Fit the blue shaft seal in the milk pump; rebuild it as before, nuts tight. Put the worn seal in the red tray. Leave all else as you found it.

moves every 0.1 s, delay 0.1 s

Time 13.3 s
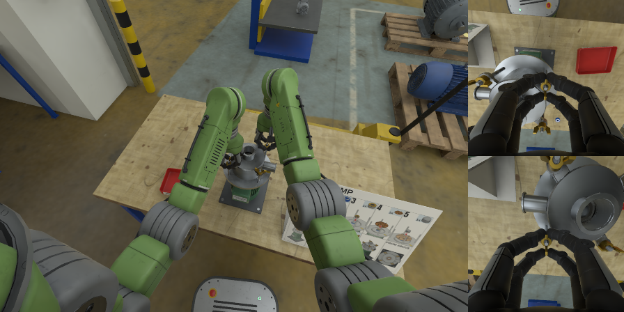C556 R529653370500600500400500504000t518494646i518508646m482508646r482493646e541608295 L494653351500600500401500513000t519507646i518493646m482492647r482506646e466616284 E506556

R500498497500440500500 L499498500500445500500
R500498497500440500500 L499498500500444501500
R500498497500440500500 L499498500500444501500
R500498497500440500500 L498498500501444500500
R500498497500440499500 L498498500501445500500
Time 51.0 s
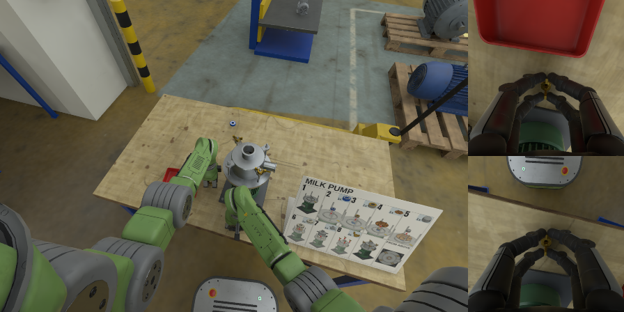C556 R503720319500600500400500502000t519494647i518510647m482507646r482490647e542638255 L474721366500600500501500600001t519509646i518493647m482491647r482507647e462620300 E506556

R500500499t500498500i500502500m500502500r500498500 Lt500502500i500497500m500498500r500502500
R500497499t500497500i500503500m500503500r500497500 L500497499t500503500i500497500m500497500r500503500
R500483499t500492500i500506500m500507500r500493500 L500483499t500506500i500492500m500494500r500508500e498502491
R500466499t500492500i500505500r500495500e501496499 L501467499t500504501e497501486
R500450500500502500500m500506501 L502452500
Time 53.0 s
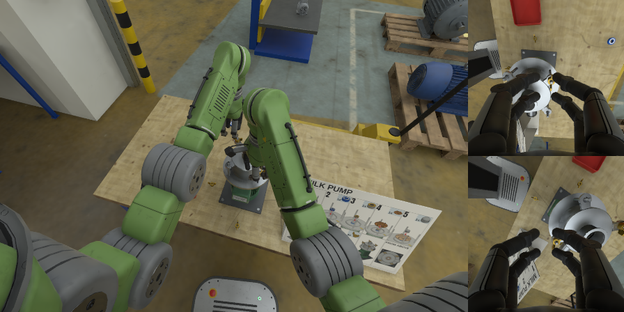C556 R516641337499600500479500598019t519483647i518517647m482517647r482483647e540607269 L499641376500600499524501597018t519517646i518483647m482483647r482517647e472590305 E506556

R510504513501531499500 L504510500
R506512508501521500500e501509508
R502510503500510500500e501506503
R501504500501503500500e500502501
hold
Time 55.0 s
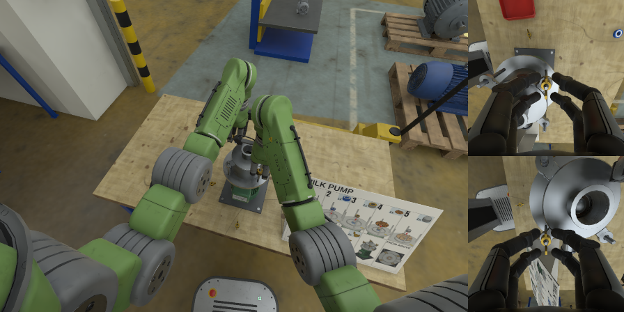C556 R521653344500600500527500596013t519486647i518515647m482515647r482485647e541613273 L502653378500600500526500596013t519515647i518486647m482485647r482514647e474596306 E506556

Rt500506500i500493500m500494500r500506500 Lt500494499i500506499m500506499r500494499
Rt500505500i500493500m500494500r500506500 Lt500495500i500505500m500505500r500494500
Rt500501500i500498499m500494500r500506500 Lt500501500i500505500m500505500r500498500
R500500499500499500500t500505497i500491495m500493496r500507496 L500499498500499500500t500497498i500504498m500504498r500496498
R500500499500495500500t500510494i500484491m500487492r500514492 L499500498500495500500t500492496i500510494m500511494r500489494
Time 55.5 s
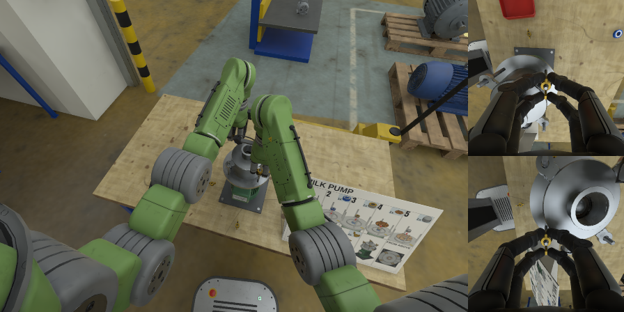C556 R521652344500600500526500596001t519492648i518509648m482508648r482491648e541613273 L502653378500600500526500597001t519509647i518492647m482491647r482508648e474596306 E506556

R500500499500491500500t500513493i500479489m500482490r500519489 L500500499500491500500t500487494i500515491m500516491r500482490
R500499499500487500500m500483491 L500499499500487500500t500486494i500515492m500517491r500482491
R500499499500482500500m500484492r500518491 L500499499500482500500
R500499499500474500500 L500499499500474501500
R500499499501465500500 L500498499500465501500
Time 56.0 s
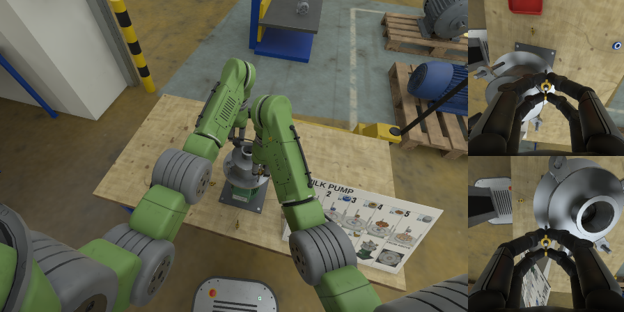C556 R521653344500600500508500600000t519493646i518508647m482507646r482492646e541612273 L502653378500600500507500600000t519508646i518493645m482492646r482507646e474598306 E506556

R500498499500454500500 L500498499501454500500t500488494r500484492
R500498499500446500500 L500498499501445500500
R500498499500441500500 L500498499500440500500
R500498499500440500500 L500498499500438500500
R500498499500440500500e500495500 L499498499500438500500e501505502
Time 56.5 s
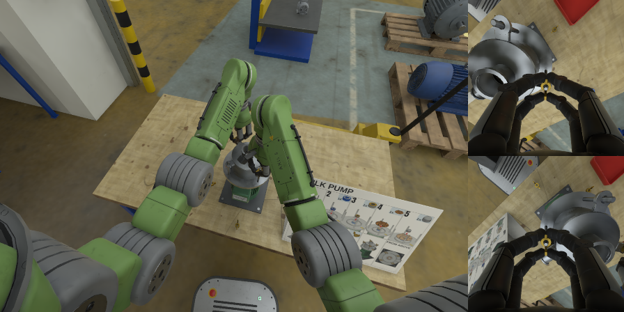C556 R521653344500600500430500572000t519493646i518508647m482507646r482492646e542608272 L502653378500600500430500571000t519507646i518493646m482492646r482507646e474602306 E506556

R500498499501440500500e500500501 L499498500500439500500e500500502
R500498499501440500500 L499498500500439500500
R500498499500440500500e500499502 L499498500500438500500e501501503
R500498499500440500500 L499498500500438500500
R500498499500440500500 L498498500500439500500
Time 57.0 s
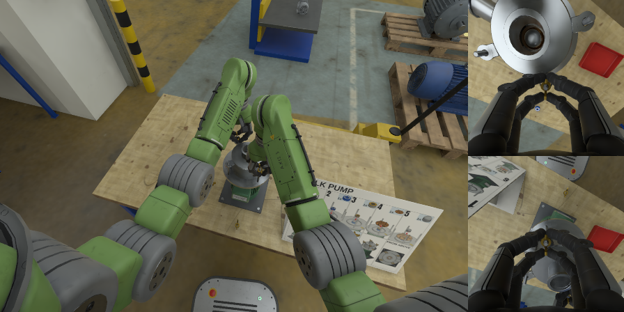C556 R521652344500600500404500472000t519493646i518508647m482507646r482492646e542606271 L502652378500600500405500468000t519507646i518493646m482492646r482507646e474604307 E506556

R500498499500440500500 L498498500500439500500
R500498499500440500500 L498498499500438500500
R500498499501440500500 L498498499501438501500
R500498499501442500500e500494499 L498498499500441501500e501512504
R499498499500455500500 L498499499500454500500
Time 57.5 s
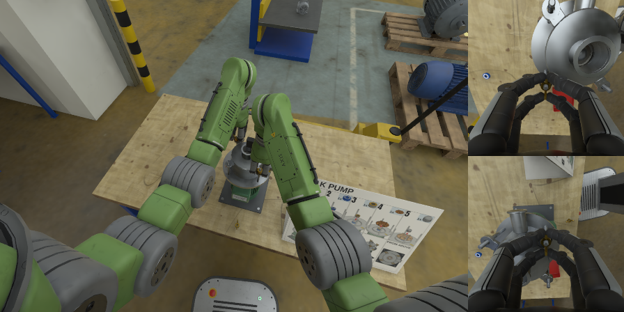C556 R521652344500600500480499402000t519493646i518508647m482507646r482492646e542601270 L502652377500600500487500401000t519507646i518493646m482492646r482507646e475608307 E506556

R499498499500469500500 L498499499500468500500
R500498499501476500500 L498498499500475500500
R500498499501477500500 L498498499500477500500
R499498499500477500500 L498499499501477500500
R499499499500467500500 L498499498501484500500
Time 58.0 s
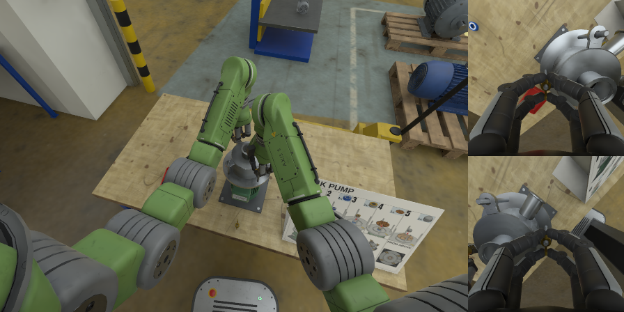C556 R521651344500600500541500409000t519493646i518508647m482507646r482492646e542600270 L502651378500600499548499412000t519507646i518493646m482492646r482507646e475611309 E506556

R500499498500452500500 L498499498500493500500
R500498498500443500500
R499499498500440500500
R500499498500440500500
R500499498500440500500
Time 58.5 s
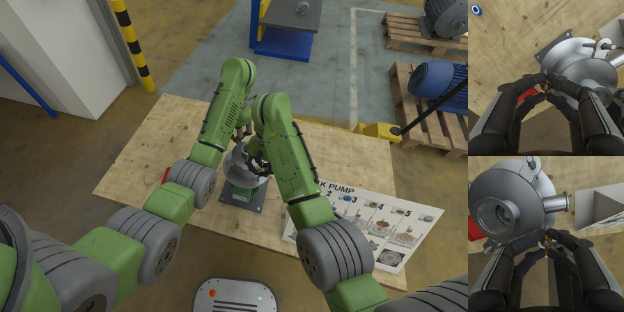C556 R521651344500600500595500470000t519493646i518508647m482507646r482492646e542600270 L502652378501600500560499420000t519507646i518493646m482492646r482507646e475612309 E506556

R500499498500440500500
R500499498500441500500
R500499498500457500500
R500499498500480500500
hold
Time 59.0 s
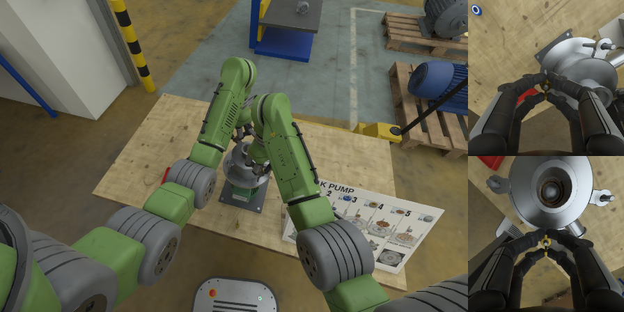C556 R521651344500600500577500564000t519493646i518507647m482507646r482492646e542600270 L502652378501600500560499420000t519507646i518493646m482492646r482507646e475612309 E506556

hold
R500498499t500511495i500483491m500486493r500517491e500503504 Lt499490495i501514493m501516492r501486493
R500496499t500505498i500492497m500493497r500508497e499504504 L498498498t500495498i500507497m500507497r500493497
R500493498t500499500i500501500m500501500r500500501e499502504 Lt500501500i500499500m500499500r500501500
R500490498r500499500e499498504 L498497498
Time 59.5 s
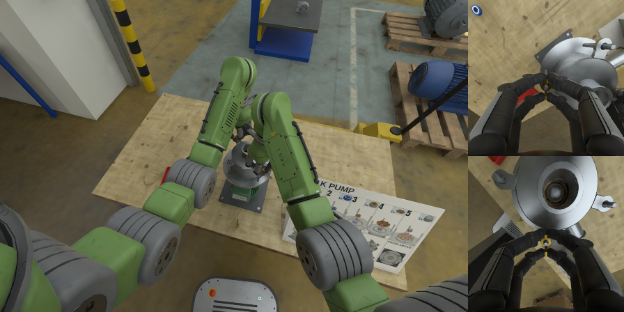C556 R521651344500600500574500567000t519493646i518508647m482507646r482492647e542601270 L502651378501600500560500420000t519508646i518493646m482492646r482507646e475612309 E506556

R500487498t500499499i500502499m500502499r500499499e499497504 L498493498t500501500i500498500m500498500r500501500
R500489498500504500500t500499500i500502500m500502500r500499499e499500505 L499490498t500501500i500498500m500498500r500501500
R500494499500525500500t500495500i500506500m500505500r500495499e498511507 L499489499t500503500i500496500m500496500r500503500e501494502
R500499500500547500500t500493500i500508500m500507501r500493500e499510506 L499491499500504500500t500507499i500493500m500494500r500507499e501496503
R499500500500559500500t500494500i500506500m500506500 L500494499500525500500t500506500r500507500
